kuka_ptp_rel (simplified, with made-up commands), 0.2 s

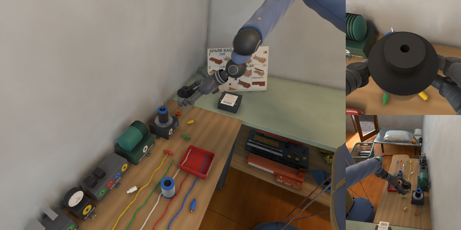R joints 117 35 -119 130 -55 -37 -105, 770 -82 234, 72 17 -68, 22 -98 -1, 76, tips 0 -51 176, 15 47 178, -15 47 178. Torso joints 679. Camera 399 527 725, 46 -61 -64, -82 -57 -5

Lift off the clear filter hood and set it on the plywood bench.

PTP_REL {A1 -1.92, A2 0.71, A3 -1.57, A4 3.35, A5 -1.19, A6 -4.36, A7 3.36}
GRIP(60.8)
